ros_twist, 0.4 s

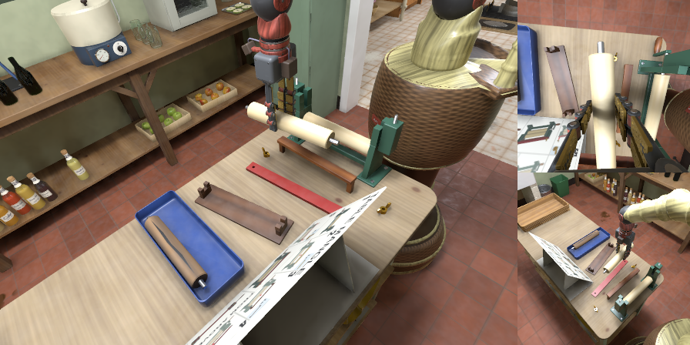R 594 154 228, 0 0 -100, -79 -61 0, 43. Base. Camera 731 748 659, -7 -70 -71, -97 22 -12

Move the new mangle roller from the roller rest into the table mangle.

twist: {linear: {x: -0.231, y: -0.096, z: 0.071}, angular: {x: 0.00, y: 0.00, z: -0.16}}
gripper: {position: 0.034}
cmd_vel: {linear: {x: 0.000, y: 0.000}, angular: {z: 0.000}}
